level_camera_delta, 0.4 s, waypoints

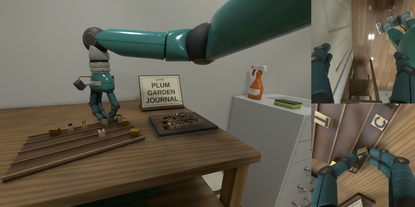R -168 165 423, 1 100 2, -87 0 49, 26, tips 0 -22 146, 12 21 146, -12 21 146. L -301 -75 -274, -1 100 0, 96 1 27, 126, tips 0 75 145, 12 -74 147, -12 -74 147. Base. Head -46 16. Camera 200, 0 27 96, 100 0 0

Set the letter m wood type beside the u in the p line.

R500500500500500500491t500504500i500496500m500496500 B500500500
